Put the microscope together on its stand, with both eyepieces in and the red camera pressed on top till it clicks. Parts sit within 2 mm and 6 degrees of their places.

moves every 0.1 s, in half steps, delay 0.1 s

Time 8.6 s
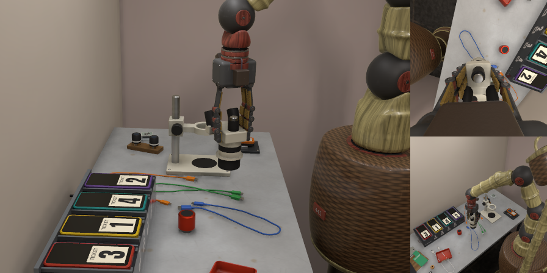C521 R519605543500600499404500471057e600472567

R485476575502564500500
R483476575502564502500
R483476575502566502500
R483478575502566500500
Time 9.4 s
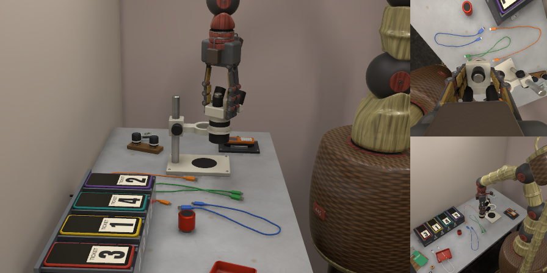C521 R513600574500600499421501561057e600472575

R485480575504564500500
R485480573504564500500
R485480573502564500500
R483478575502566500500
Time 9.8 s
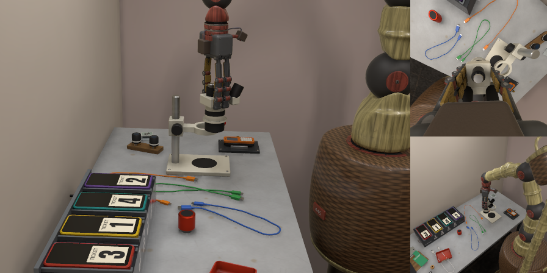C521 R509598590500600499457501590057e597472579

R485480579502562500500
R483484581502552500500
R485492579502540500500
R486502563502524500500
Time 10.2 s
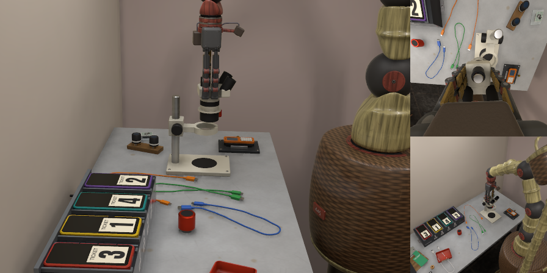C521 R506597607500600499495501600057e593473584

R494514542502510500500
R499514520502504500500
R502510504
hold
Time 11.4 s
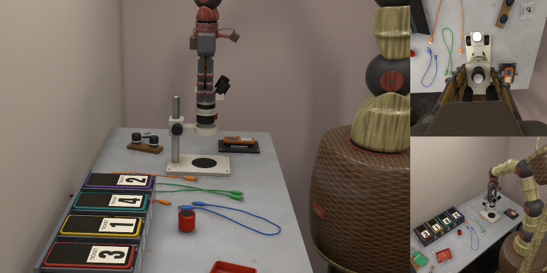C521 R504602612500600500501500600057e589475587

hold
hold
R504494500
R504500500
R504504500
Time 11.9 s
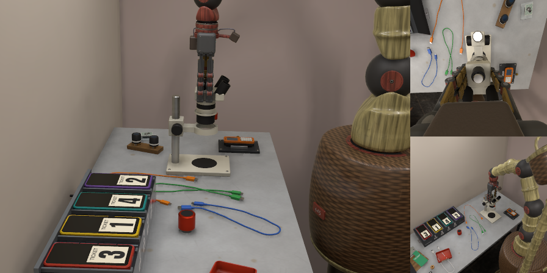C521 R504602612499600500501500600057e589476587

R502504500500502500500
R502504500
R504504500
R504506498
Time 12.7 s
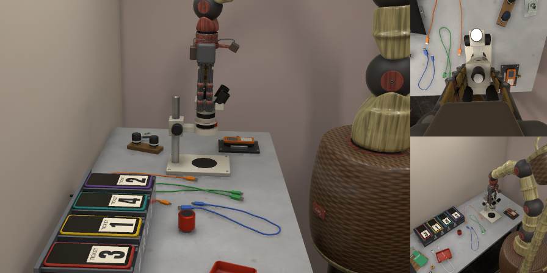C521 R504610613499600500502500600057e585478588

R504504498
R502496498
R502496498
hold
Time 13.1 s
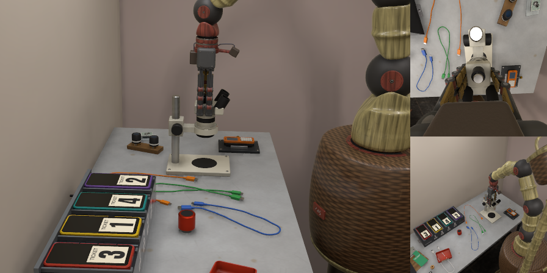C521 R504612613499600500502500600057e584478588

hold
R502502498500500500510
R502502498500500500509
hold
hold
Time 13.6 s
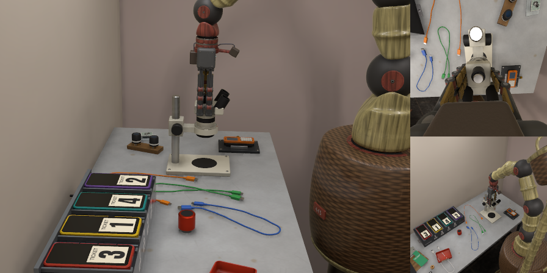C521 R504612613499600500502500600057e584479589

hold
hold
hold
hold
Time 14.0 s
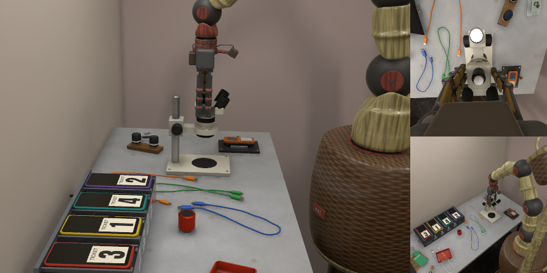C521 R504613613499600500502500600066e583479589

R506490500
R504476500
R502454500
R500430500
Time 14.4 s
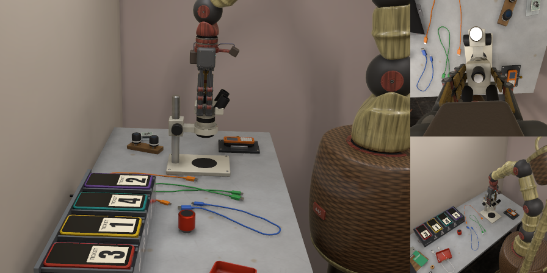C521 R504610613499600500502500600066e586477588

R490418506
R477422515
R453438528
R431462541
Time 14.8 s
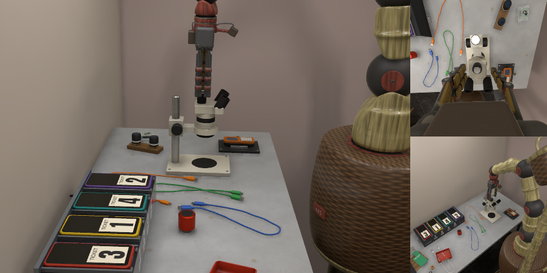C521 R501594615499600500502500600066e588475588

R414488549
R406508555
R406522557
R408532557
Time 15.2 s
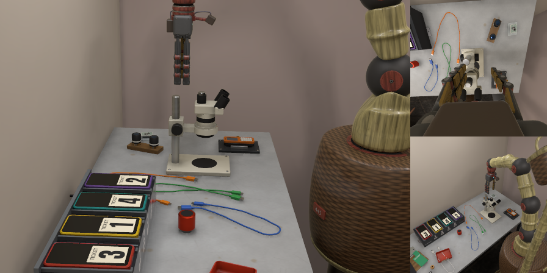C521 R482593626500600499502501600066e571484595

R412540553502498502500
R416550551
R420562547
R427576543
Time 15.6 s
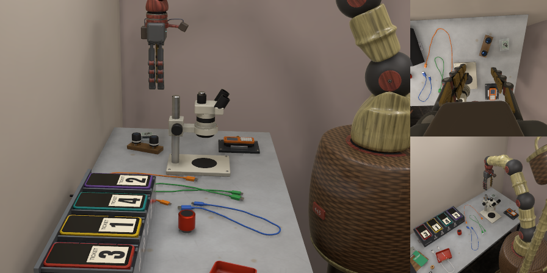C521 R463602638500600500501500600066e554499603

R437588538
R449596532
R465598521
R478594511
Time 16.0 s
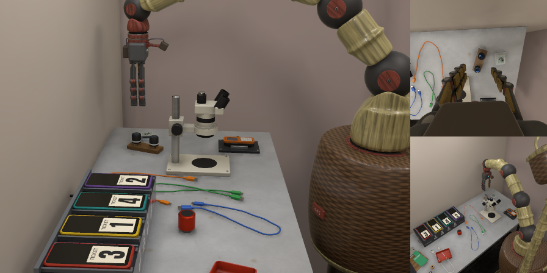C521 R450621646501600500501500600066e541516610

R488582506
R496566502
R500548500
R502530498
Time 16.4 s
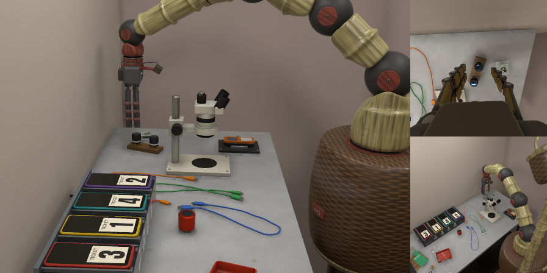C521 R447638647500600500501500600066e537524612

R504516498
R504504498
hold
hold
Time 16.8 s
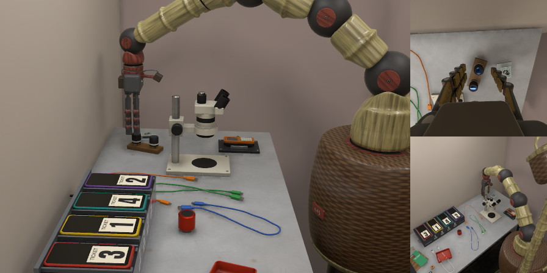C521 R447642647500600500501500600066e536526612

R504504500500500500477
R506516500
R506526500
R506530500
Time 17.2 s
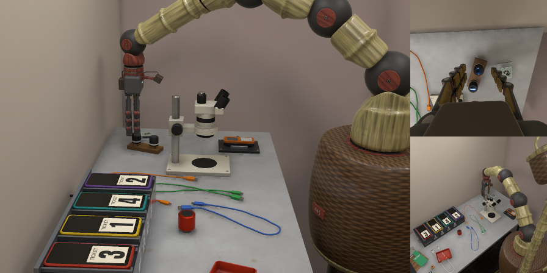C521 R448644648500600500501500600066e535527612

R506526500
R504522498
R502514498500500502500
R504510498
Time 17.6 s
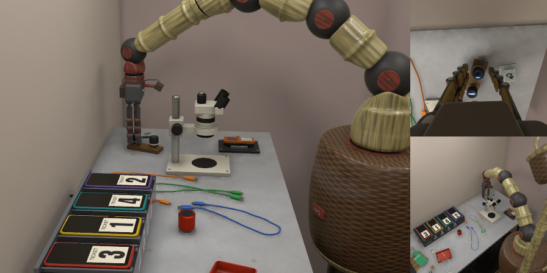C521 R448650648500600500501500600046e534530613

hold
hold
hold
R502496498500500500460
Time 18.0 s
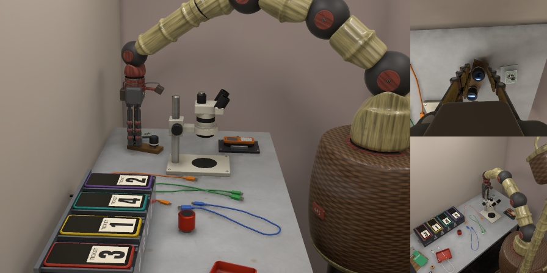C521 R448652648499600500501500600043e534530613

R502496498500500500460
R502496498500500500460
hold
hold
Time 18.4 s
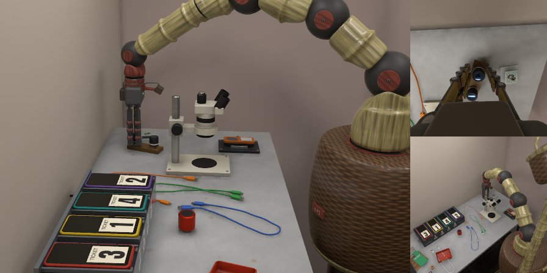C521 R448652647499600500501500600041e534531613

R504496500500500500460
hold
hold
hold
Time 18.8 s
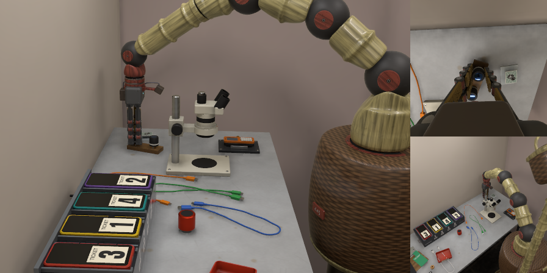C521 R448652648500600500501500600029e534531613

hold
R502488498
R502476498
R506458498
R514440495500500502500
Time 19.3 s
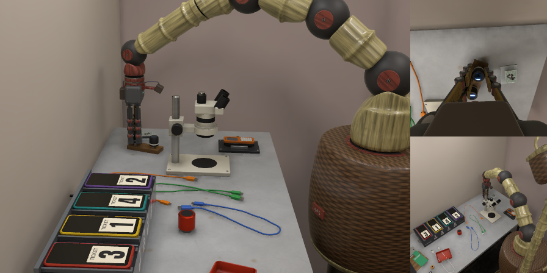C521 R448649648499600500501500600029e535528612

R528424491500500504500
R546412486500500508500
R561406480500500512500
R569404477499500514500
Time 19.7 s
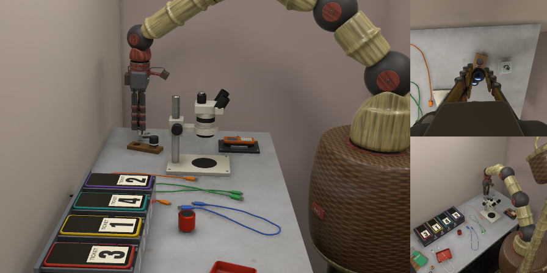C521 R455634645494600500501500600029e547510609

R571408475499500516500
R573412477499500516500
R575414475499500516500
R579416473499500516500
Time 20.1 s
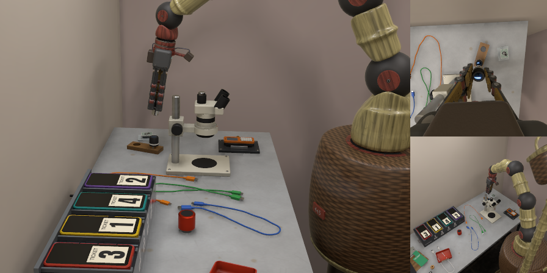C521 R470615640482598500501500600029e567490602

R583420473499500516500
R587426471499500516500
R591430471499500516500
R595436469501498516500
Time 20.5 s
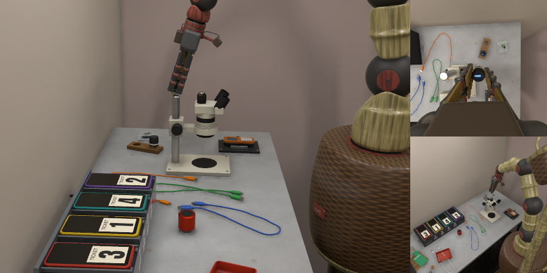C521 R487599635469595500501500600029e592477593

R597444468501498516500
R599452466499500516500
R601462466499500516500
R599470468499500514500
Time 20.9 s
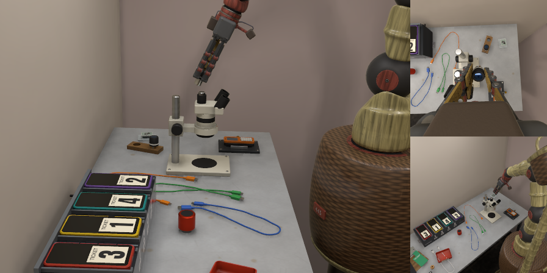C521 R507589628456590501501500600029e617471581

R591482471498500510500
R575492475498500506500
R555506480500500502500
R532520487500498500500
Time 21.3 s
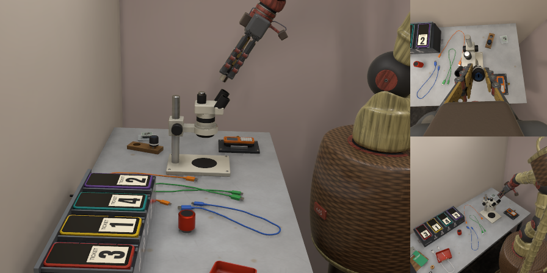C521 R525586622449586500501500600029e633471571

R512524494
R500520498
R496512500
hold
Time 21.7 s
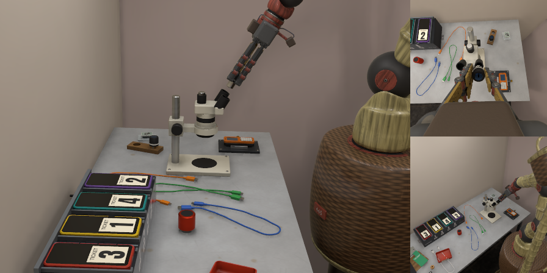C521 R527591620450587500500500600029e632472572

hold
hold
hold
hold
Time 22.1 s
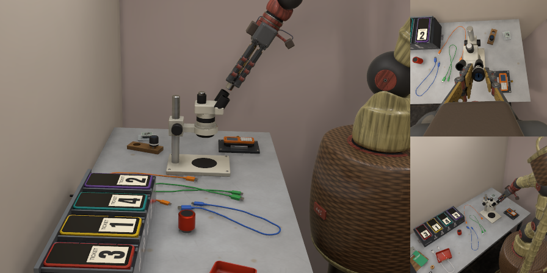C521 R527591620450586500500500600029e632472572

R502498502
hold
R502498502
hold
hold
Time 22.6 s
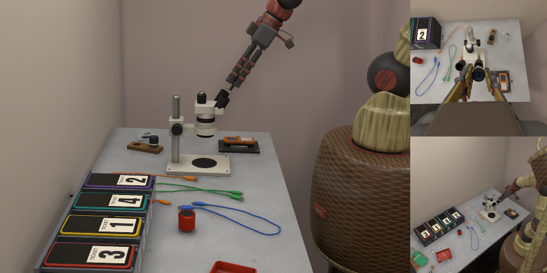C521 R527591620450586500500500600029e632472572

R498500500500502500500
R494504500
R492508500
R492510500
R494510500
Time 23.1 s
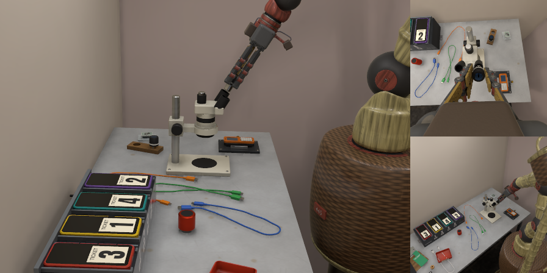C521 R525593620450587500501500600029e629472573

R496512500
R494514500500502502500
R492518500
R492516500
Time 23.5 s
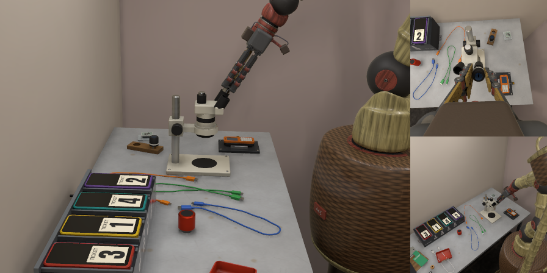C521 R523596620449586501502500600029e627473575

R494512500
R498504500
hold
hold
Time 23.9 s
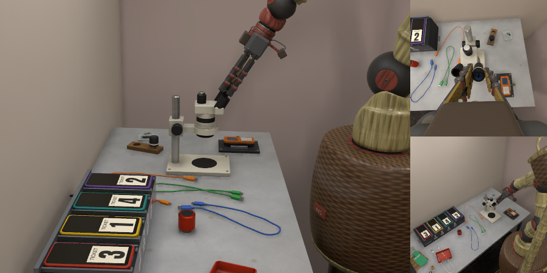C521 R522598620449586501502500600029e625473576

R500502500500500498514
Re486482509
hold
Re490490506
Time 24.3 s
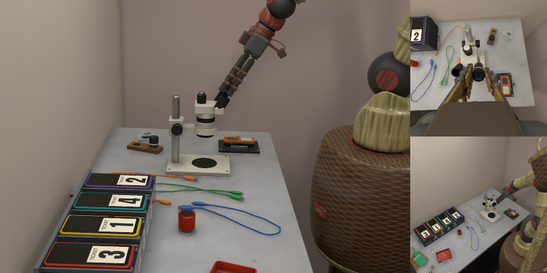C521 R522598620450587501502500600032e624472577

hold
hold
R510492500
R514478499
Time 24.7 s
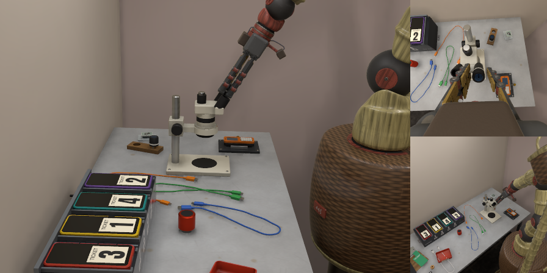C521 R521599621450587501502500600043e624471577

R520462499
R526448501
R520444503
R502446508502500498500
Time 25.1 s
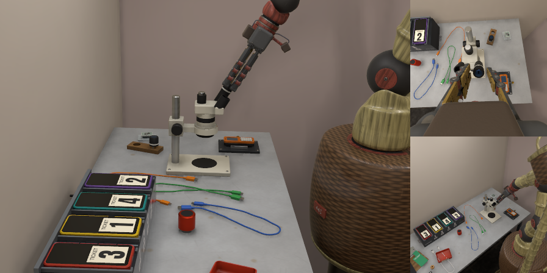C521 R526591621450586501502500600043e631470572

R473460515502500494500
R443474524500500488500
R419490531497500484500
R403504534499500484500
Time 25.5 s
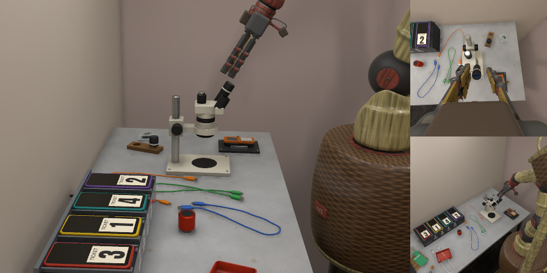C521 R518583624455589501502499600043e622468578

R401522534501498484500
R405536531501498482500
R413548529499500482500
R419558527499500484500
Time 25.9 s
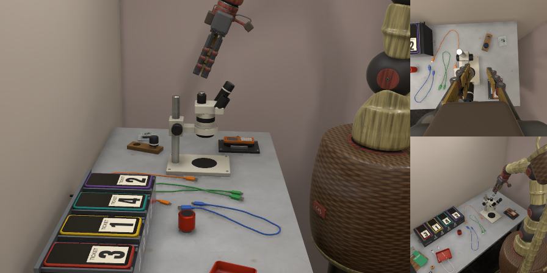C521 R497590631468595501501500600043e596473591

R425568523501500484500
R429574521501500484500
R433578520501500484500
R437582520501500484500
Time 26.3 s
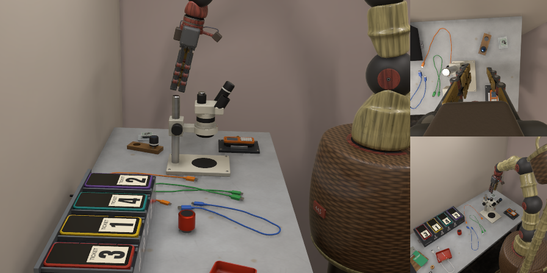C521 R480605637482598500501500600043e572485600

R443586518501500484500
R447588516499500484500
R456586514499500486500
R466580511502500490500
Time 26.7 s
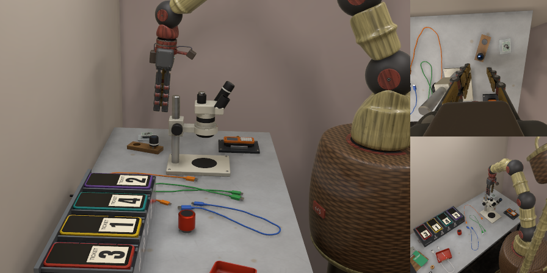C521 R468624641495600500501500600043e552502607

R478568507502500496500
R490554502
R498540500500500502500
R500526500
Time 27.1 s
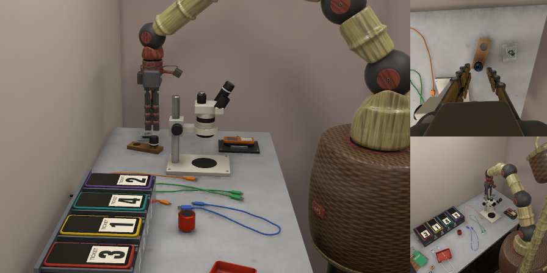C521 R463639642499600500501500600043e545512609

R502512500
hold
hold
R502496498
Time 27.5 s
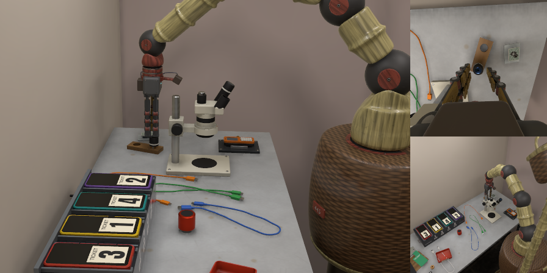C521 R463642643499600500501500600043e544513609

hold
hold
hold
R504496498
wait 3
R504504498
R506514498
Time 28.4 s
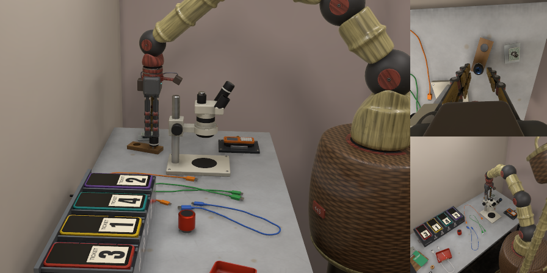C521 R463642642499600500501500600043e544513609

R506524498
R504528500
R504526500
R504520498
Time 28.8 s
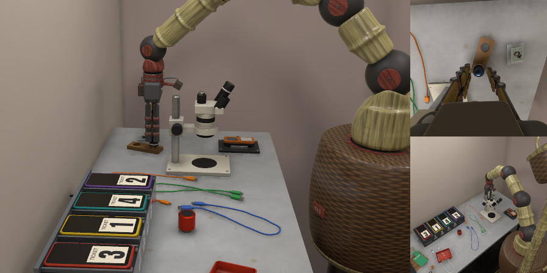C521 R463648642499600500501500600043e542516610

R502512498
R502508498
hold
hold
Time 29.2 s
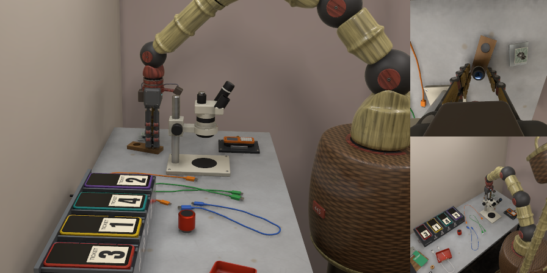C521 R463651642499600500501500600043e542518610

hold
R504496500500500500460
R504496500500500500460
R502496498500500500460
R502496498
hold
